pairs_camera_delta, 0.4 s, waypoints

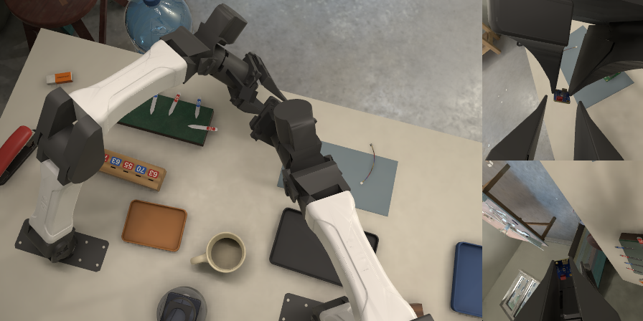R 96 -88 826, -19 -58 79, -57 72 40, 17. L 75 -105 831, 78 40 49, -60 70 39, 36. Camera 943, 1 -25 -97

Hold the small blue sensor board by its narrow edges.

R: position x=+0 y=+1 z=+0 grip=-1 | L: position x=+1 y=-1 z=-1 rotation rx=+0.2 ry=+0.6 rz=+0.0
